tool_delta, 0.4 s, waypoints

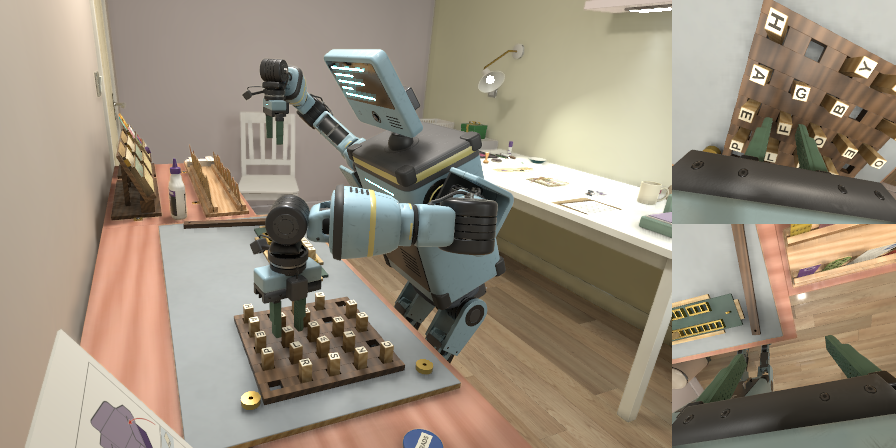R -191 252 1478, 0 100 0, -39 0 92, 110. L -68 464 706, 0 100 -1, 85 0 53, 33. Base. Camera 1509, 2 35 94, 100 -4 0

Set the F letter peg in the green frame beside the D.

R500501500 L500500510500501500500 B500500500
